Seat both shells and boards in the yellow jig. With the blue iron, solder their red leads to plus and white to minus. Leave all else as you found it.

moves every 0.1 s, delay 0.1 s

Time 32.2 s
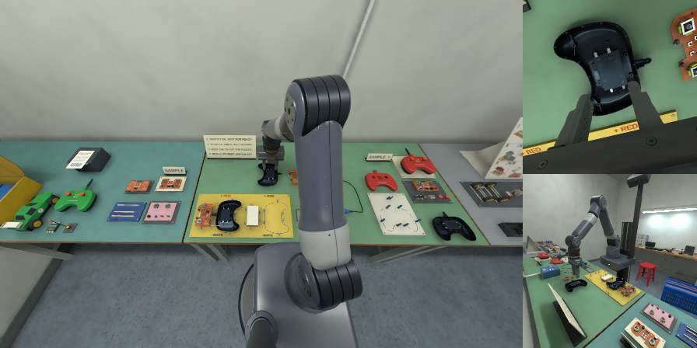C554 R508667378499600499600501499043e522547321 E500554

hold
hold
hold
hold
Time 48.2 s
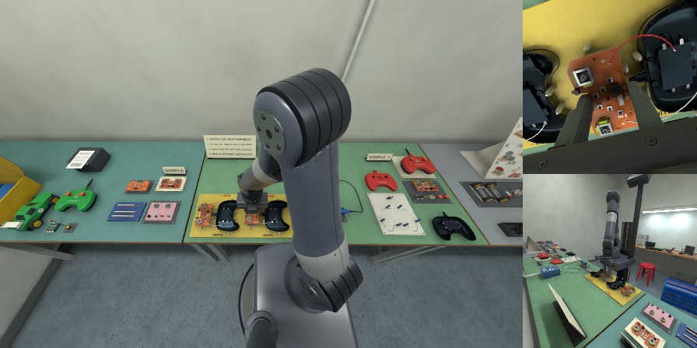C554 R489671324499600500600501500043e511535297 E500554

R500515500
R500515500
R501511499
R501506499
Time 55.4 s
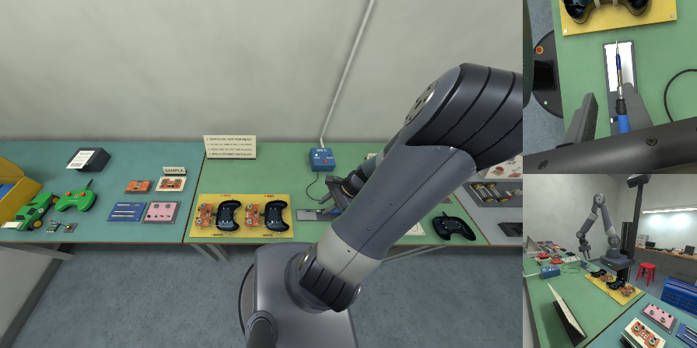C554 R556659324464593492479500598027e556531293 E500554

R452500491504482489500
R452501492505482490500
R452501493505483490500
R453501494506483491500
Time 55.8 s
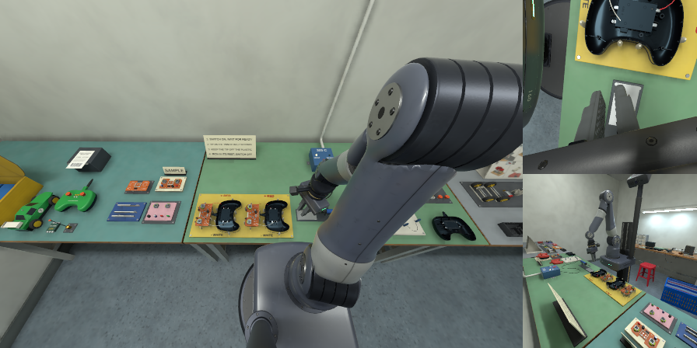C554 R534660319483598491453500588014e540527287 E500554

R455505495506484492500
R461514495506486493500
R471521496505490495500
R485522498502495498500
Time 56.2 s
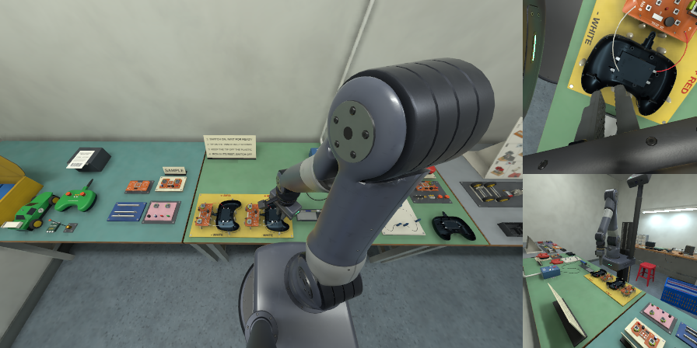C554 R515663317498600498434500575014e528527286 E500554

R496517500
R500508501
hold
hold
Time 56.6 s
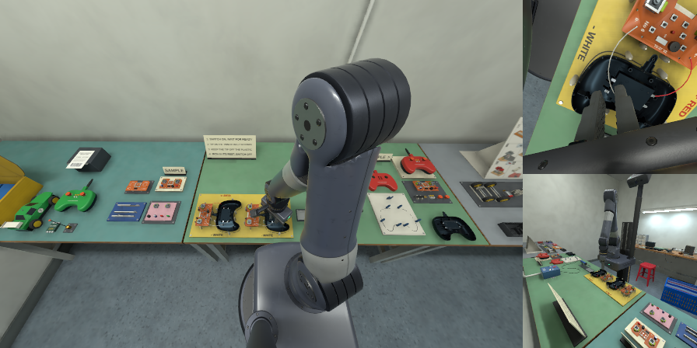C554 R511670316500600500430501572014e522530294 E500554

R499504498500504500500
R498508497501509500500
R497513496501512500500
R497515495500512500500
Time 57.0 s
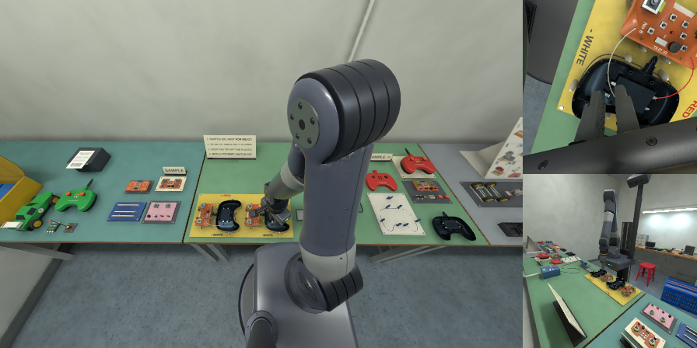C554 R510672316500600500435500576014e520531296 E500554

R498513497500508500500
R500509499
R501504499
hold
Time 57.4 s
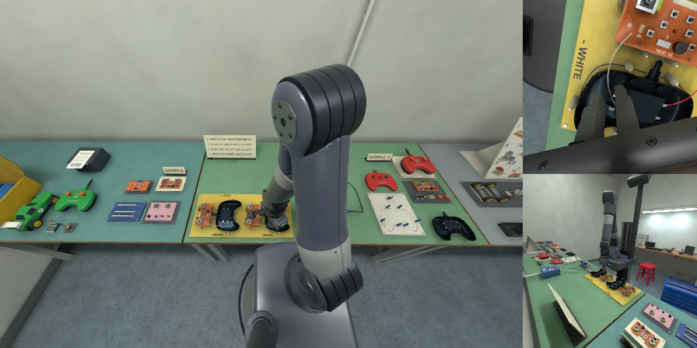C554 R509677314500600500445500583014e516535302 E500554

hold
hold
R501500500499500501486
hold
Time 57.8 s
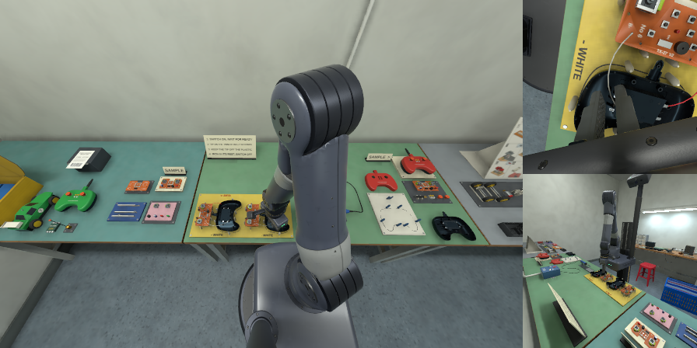C554 R509677314500600501445500583014e516535302 E500554

R500500500500500500500
hold
hold
hold
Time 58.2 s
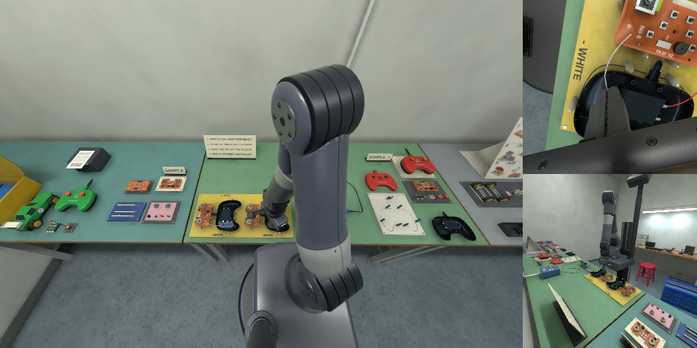C554 R509677314500600500445500583000e516535302 E500554

R501499498500503500500
R501498496500505500500
R501499496500505500500
R501501497500505500500
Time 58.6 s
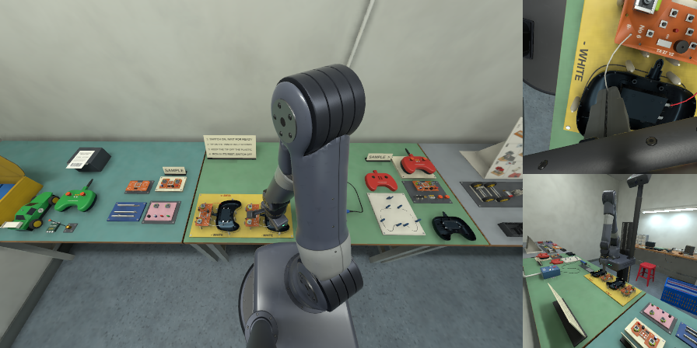C554 R509677314500600500448500585000e516535301 E500554

hold
hold
hold
hold
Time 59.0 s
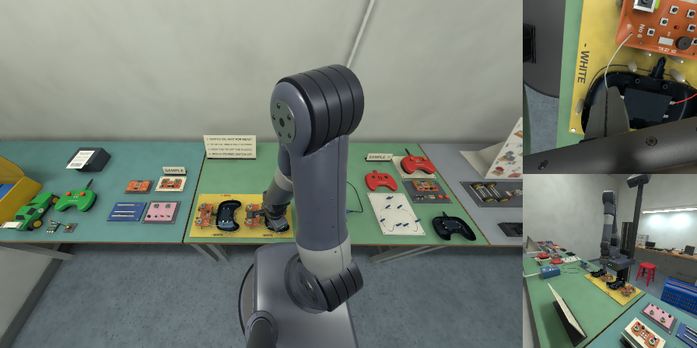C554 R509677313500600500452500588000e516535301 E500554

R501500500500500500512
hold
hold
R500500501
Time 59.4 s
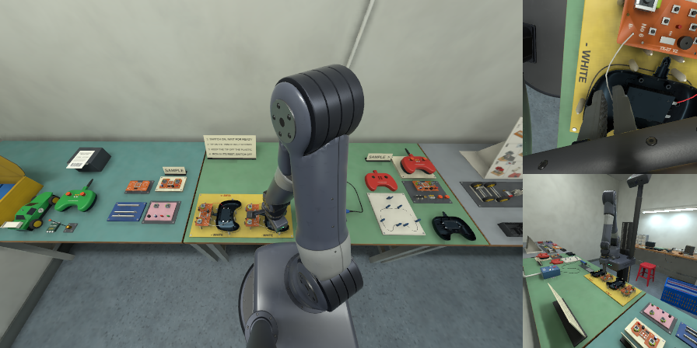C554 R510677313500600500452500588012e516535302 E500554

R500499501
R500493501
R500488500
R501486499
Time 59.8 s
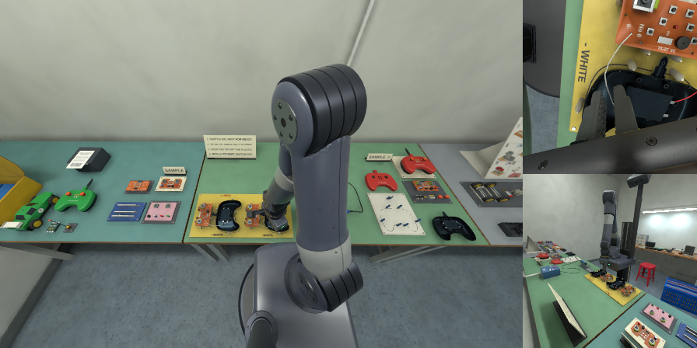C554 R509676313500600500452500588012e517534300 E500554

R501486499
R501491500
hold
hold
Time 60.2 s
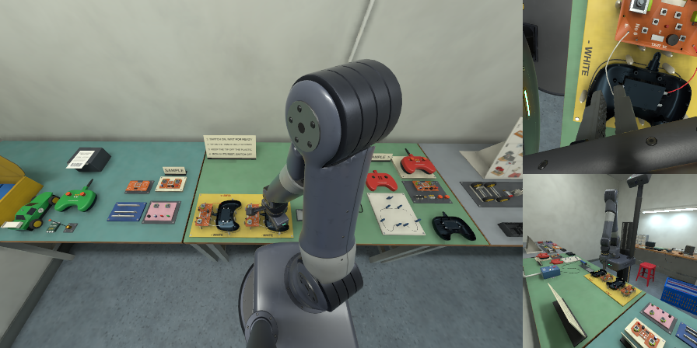C554 R509671313500600500452500588012e520531293 E500554

hold
R501491499
R505482500500501501500
R520479503498504504500
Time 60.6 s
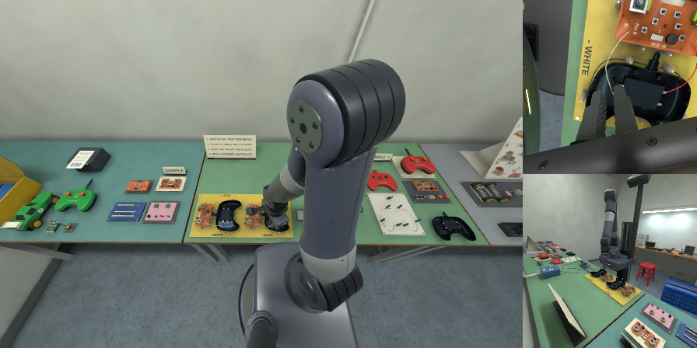C554 R509669313500600500452500588012e521530291 E500554

R536481506496508508528
R545487507496510510500
R548493508496511510500
R548498509496511510500
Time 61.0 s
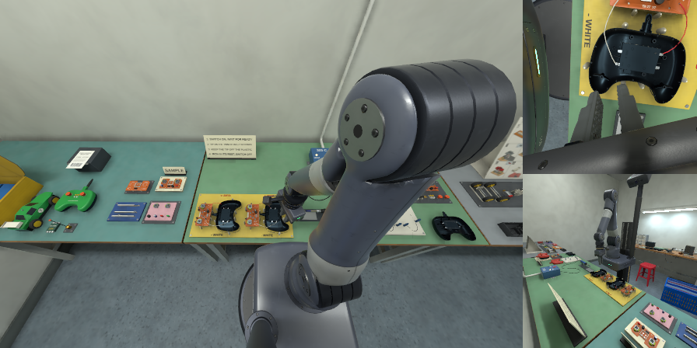C554 R523662315490599496461499592025e534526284 E500554

R549499510496511510500
R550500510497511511500
R550500510497511511500
R550500510498511511500
